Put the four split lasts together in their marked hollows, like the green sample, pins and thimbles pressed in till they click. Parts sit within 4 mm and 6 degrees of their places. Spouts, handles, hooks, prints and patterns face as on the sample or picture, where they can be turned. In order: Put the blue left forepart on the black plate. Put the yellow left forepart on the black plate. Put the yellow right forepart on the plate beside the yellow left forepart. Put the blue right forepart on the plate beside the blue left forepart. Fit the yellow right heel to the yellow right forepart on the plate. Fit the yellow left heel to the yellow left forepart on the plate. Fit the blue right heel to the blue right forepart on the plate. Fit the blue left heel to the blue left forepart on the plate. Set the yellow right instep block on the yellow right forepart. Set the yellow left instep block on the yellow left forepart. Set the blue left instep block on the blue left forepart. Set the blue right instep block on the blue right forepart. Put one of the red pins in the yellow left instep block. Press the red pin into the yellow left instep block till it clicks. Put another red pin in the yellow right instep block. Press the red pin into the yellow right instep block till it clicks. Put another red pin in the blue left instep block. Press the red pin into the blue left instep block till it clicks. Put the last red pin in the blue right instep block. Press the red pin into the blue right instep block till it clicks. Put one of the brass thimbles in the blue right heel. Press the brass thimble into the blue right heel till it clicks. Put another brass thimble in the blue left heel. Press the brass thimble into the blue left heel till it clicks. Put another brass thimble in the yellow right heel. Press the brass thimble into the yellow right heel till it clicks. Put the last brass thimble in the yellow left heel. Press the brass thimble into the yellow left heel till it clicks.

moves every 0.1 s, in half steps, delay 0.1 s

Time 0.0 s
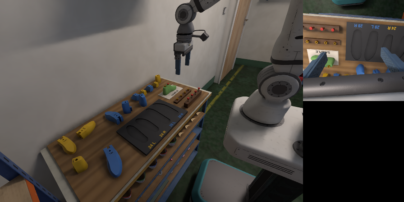C536 R535569412500600500448501415110e608470373

hold
B500500502
B499500508
B498500518
B497500530
B497500541
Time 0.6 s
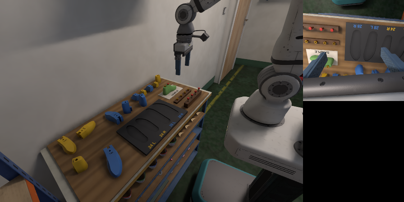C536 R535569409500600500450500413110e609470372

R499500497 B496500552
B495500563
B494501573
B494501582
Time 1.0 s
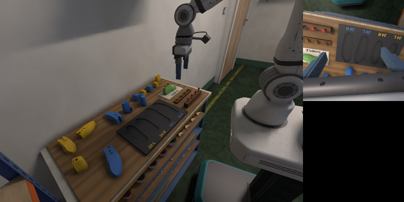C536 R532569396500600500461500408110e610470369

R498500499 B493501591
R501500498 B492501599
B493502607
R497502497500498500500 B492502614
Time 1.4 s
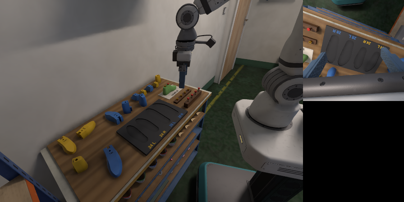C536 R530569376500600500478500402110e612470364

R500500500 B491501620
B492503622
B492504624
B488500623
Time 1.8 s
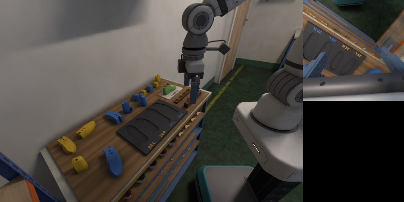C536 R531570349500600501504501400110e614470358

B488501621
B491508610
B491506608
B490502604
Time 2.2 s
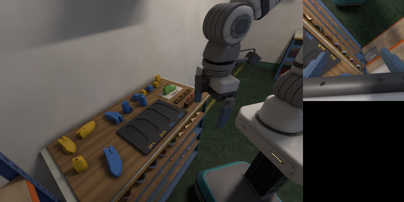C536 R541570323500600501529501404110e620470353

B493506601
B494508592
B491503582
R503494518 B492504579
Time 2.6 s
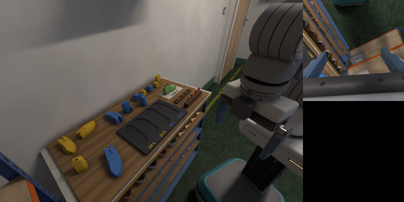C536 R554570305500600501549501413110e624470350

B494508568
B493506559
R499500504500502500500 B493505551
R500496513 B496507541
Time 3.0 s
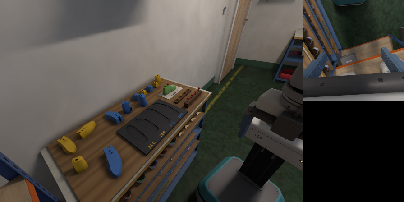C536 R564569296500600500560500420110e627470348

B496507530
hold
B501506511
R499498504 B508507504
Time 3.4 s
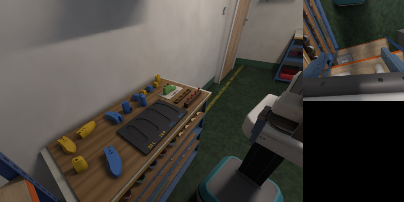C536 R567569292500600500563500423110e628470347

B516506494
B524505483
B532504475
B537503468
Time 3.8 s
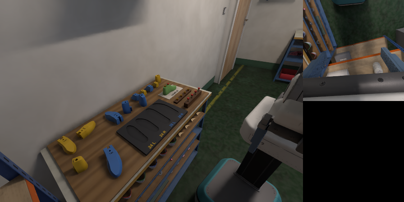C536 R560569283500600500564500423110e620470340

B542502460
R497500501 B546501455
B549500452
B550498451
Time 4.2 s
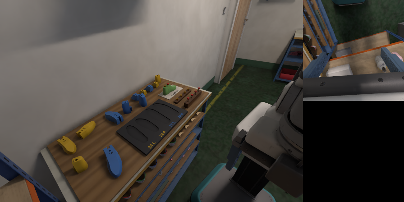C536 R541569275500600500561500421110e604470329

B550497453
R499500502 B548497456
B545496460
R502500501 B541495465
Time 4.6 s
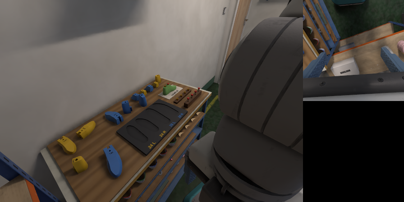C536 R519569269500600500554500416110e586470318

B536494470
B529494478
B521494487
B514493496
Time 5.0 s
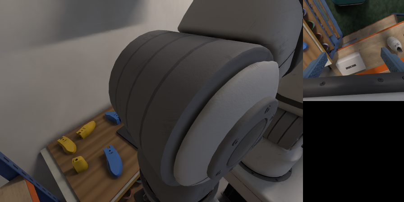C536 R504569268500600500549500413110e575470312

R504498501
hold
R504498501
hold
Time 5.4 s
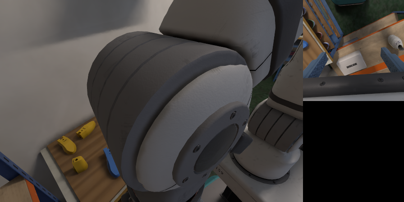C536 R504569267500600500548500412110e574470311

hold
hold
hold
hold
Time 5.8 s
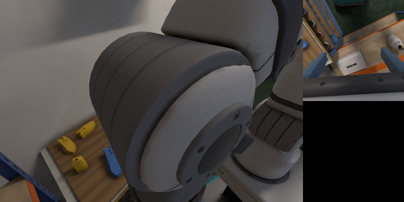C536 R504569267500600500548500413110e574470312

hold
R496494505500496500462 B500500500
R489490513500492500500
R479496531500482500500
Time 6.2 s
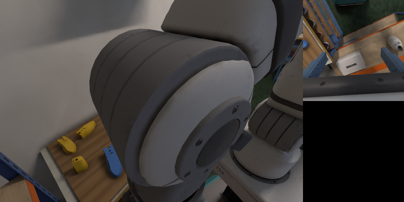C536 R503568269500600500551500414108e575470312

R462510545500470500500
R449526561500460500500
R442536576500452500500
R437546585500446500500
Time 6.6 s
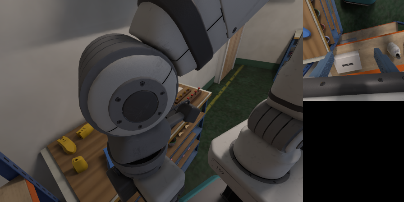C536 R493573281500600500573500432072e568471311

R432552587501444503500
R434556588501444503500
R435558588501444503500
R434560588502444501500
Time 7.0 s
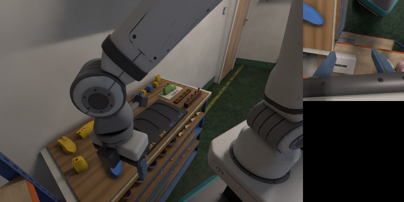C536 R479584299500600499594500467072e554474312

R432562585502444501500
R435564584501446503500
R437566585501446503500
R437566583502446501500
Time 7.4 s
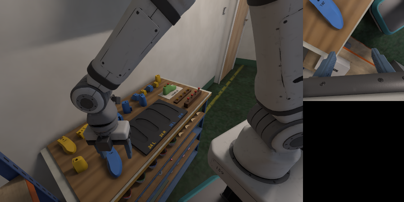C536 R464598317500600499600500507072e536481317

R438568581502448501500
R439568577501450503500
R445568572499452502500
R452562562500460500500
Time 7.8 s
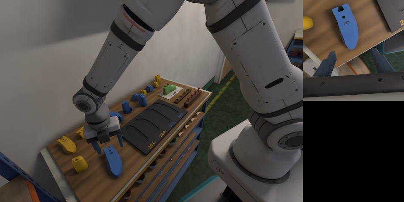C536 R452612333500600499590500543072e519492325

R460556552502466501500
R468548540501474503500
R478540529501482503500
R488530517502490501500
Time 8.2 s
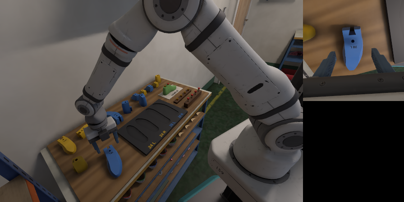C536 R444623343500600500580500560072e510501330

R494520506500494500500
R497508501
R499502502
hold
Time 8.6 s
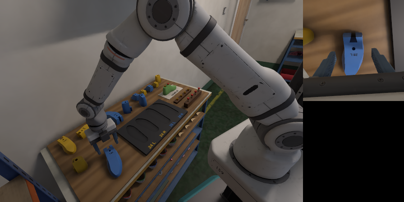C536 R443625344500600500578500562072e509503331

hold
R497508503502500501500
R496516505502498501500
R497530503
R499542504
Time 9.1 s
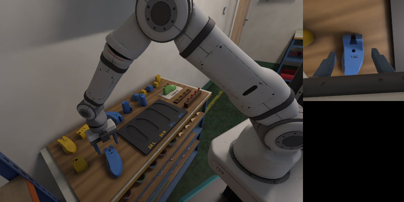C536 R443628344500600500578500563072e507505332

R499546502
R500542500
R501530498
R502518501
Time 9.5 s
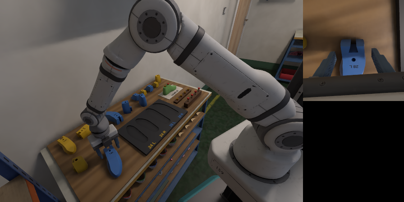C536 R443637344500600500578500563072e503510333

R502508501
hold
hold
R500500500500500500464
hold
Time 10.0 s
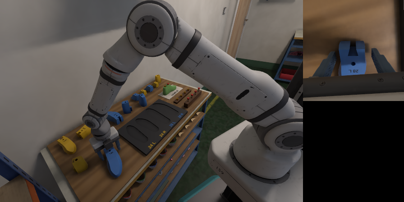C536 R443639344500600500578500563072e502511333

hold
R500498500
hold
hold
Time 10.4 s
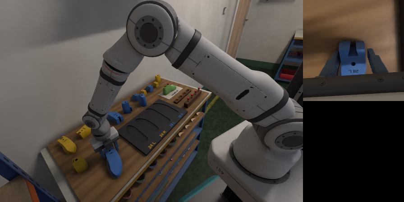C536 R443639344500600500578500563052e502511333

R500498500
R500488500
R501476503500502500500
R513466511500516500500
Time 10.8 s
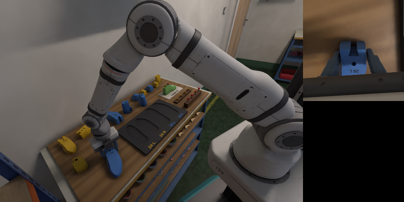C536 R443638345500600501578500563051e503509333

R527464521500534500500
R539466534498552499500
R550472541498562499500
R552478546500568500500
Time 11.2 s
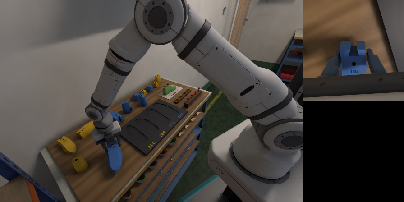C536 R449631350500600500593500538051e510502336

R554482547501570498500
R555486545499572497500
R555488545498572499500
R554488547500572500500
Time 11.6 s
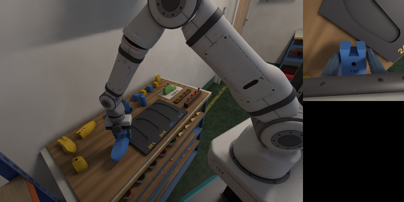C536 R461628360500600500599500486051e517497341

R554490547501570498500
R555492545501570498500
R555494545500570500500
R555494545500572500500
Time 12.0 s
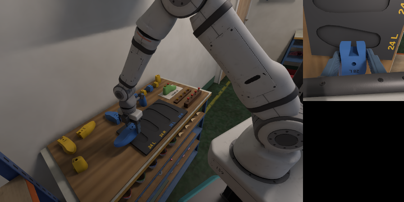C536 R472626370501600500578500438051e524494346

R554496547500572500500
R552498546500570500500
R555500545500570500500
R555500545500572500500
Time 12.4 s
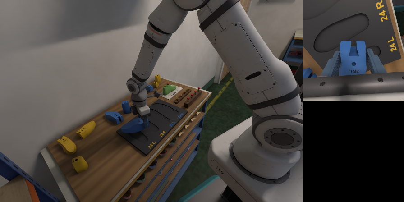C536 R484626380501600500536500407051e529492352

R554502547500572500500
R552504546500570500500
R553506545500568500500
R550510541500564500500
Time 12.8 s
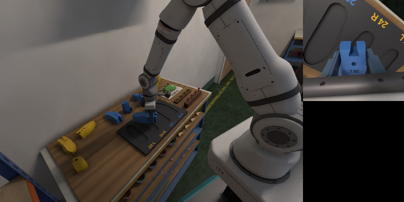C536 R495627390501600500483500401051e535492358

R543512537500556500500
R532514529500544500500
R525516521500534500500
R517516512500522500500
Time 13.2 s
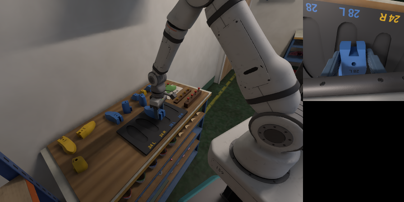C536 R504630398500600499447499415051e537493363

R508512507500510500500
R503506503
R500502500502500501500
hold
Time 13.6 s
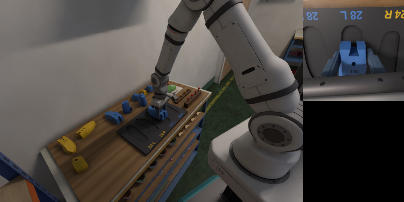C536 R505632399501600499441499419051e537494365

R500498500
hold
hold
R494500504
R489504509502498501500
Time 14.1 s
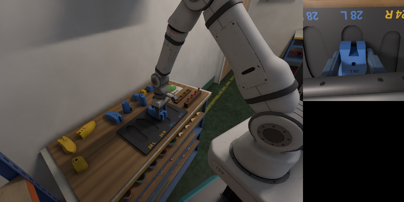C536 R505632399500600499441500419051e537495365

R486510510
R489514509
R494514506
R499510504
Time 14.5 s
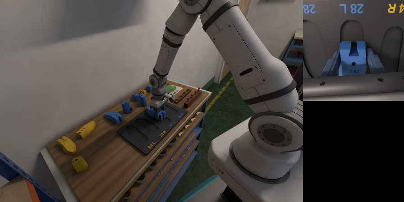C536 R503635401500600500441500419051e535497367

R499508502
R498506499
R497504503
R496502505
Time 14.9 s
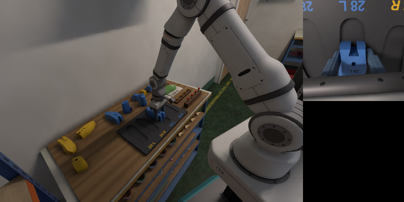C536 R502637402500600500441500419051e534499368

R497500503
hold
hold
hold
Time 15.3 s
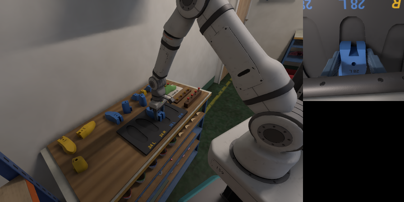C536 R502637402500600500441500419051e534499368

R500500500500500500513
R500498500
hold
R500496500
R500488500
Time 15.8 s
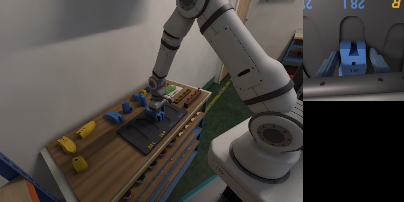C536 R502637402500600500441500419064e534499368

R500476500
R496458499500498500500
R490444497500492500500
R468444489499474497500
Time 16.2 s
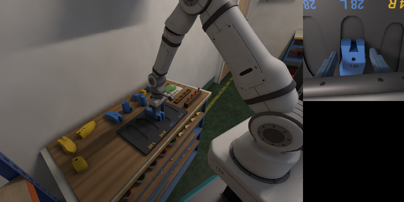C536 R501630402500600500443500418064e537494364

R443452481497456495500
R422464475496440492500
R410474473497430491500
R406482472497426491500
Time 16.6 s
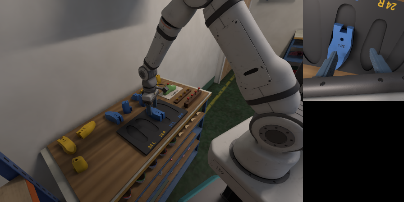C536 R489621398505600499475500403064e531494358

R404488471499426491500
R406490472501428492500
R406494473503428490500
R406496473505426491500
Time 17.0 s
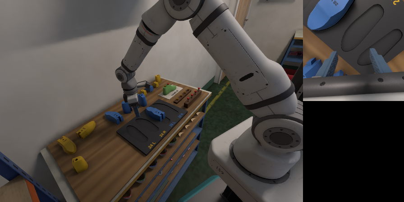C536 R468618391512599504529500404064e519500353

R404498473504426493500
R403500475506426494500
R402502477506426494500
R403502475508426496500
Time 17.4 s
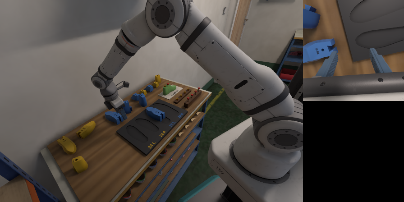C536 R447617386513598515575500434064e508509347

R403504475509428497500
R401504474509428499500
R397506473509426499500
R397508475510426501500
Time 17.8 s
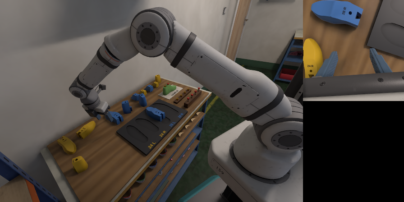C536 R426618380505596526599500483064e499518341

R399510474511426504500
R397510473510426503500
R398510471509426505500
R398514471508428507500
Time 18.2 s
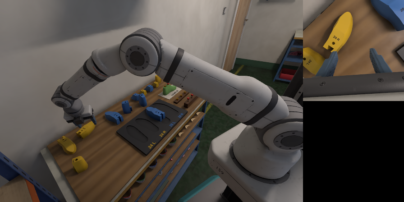C536 R404620374488594531593499537064e492528337

R402516472508430507500
R412518473506436508500
R423520477504446508500
R440518483504456508500
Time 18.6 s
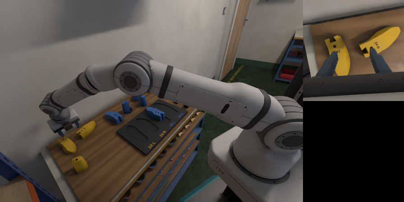C536 R384624367470592525564500577064e487542336

R456520488502466507500
R473518493501480504500
R484514497499490502500
R494508498
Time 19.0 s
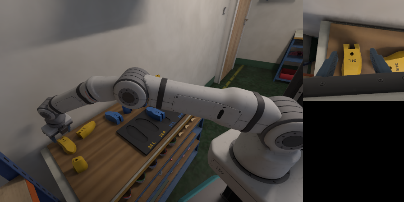C536 R375628365463591519546500589064e485550336

hold
hold
hold
R498508499
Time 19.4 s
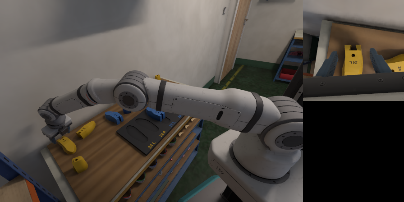C536 R375629365462591519545500589064e485551336

R499520497
R501532498
R501538498
R500534500
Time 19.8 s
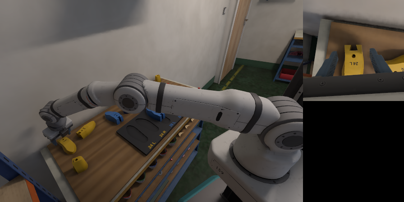C536 R375633364462591519545500589064e484555336

R500522500
hold
hold
hold
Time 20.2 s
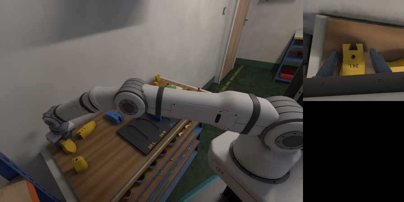C536 R375638364462591519545500589064e484557336

R500500500502500501464
hold
hold
hold
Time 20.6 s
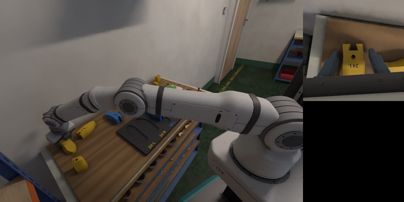C536 R375638364462590519545500589051e484556336

hold
hold
R502494501
R502484501
